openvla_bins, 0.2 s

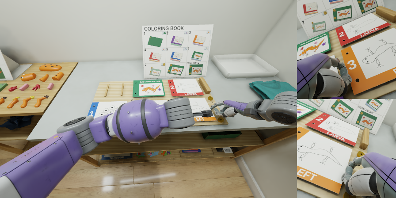R 322 91 490, -20 72 67, 3 -68 73, 0, tips 33 78 95, 27 110 121, 5 40 64, -10 38 59. L 118 99 484, 21 70 68, 13 67 -73, 0, tips 33 -78 95, 27 -110 121, 5 -40 64, -10 -38 59. Base. Head -3 49. Camera 458, 0 -65 -76

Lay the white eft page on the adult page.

128 124 124 128 128 128 0 128 128 128 128 129 128 128 128 128 128 128 128 128 124 124 128 128 128 0 128 128 128 128 128 128 128 128 128 128 128 128 128 128 128 128 128
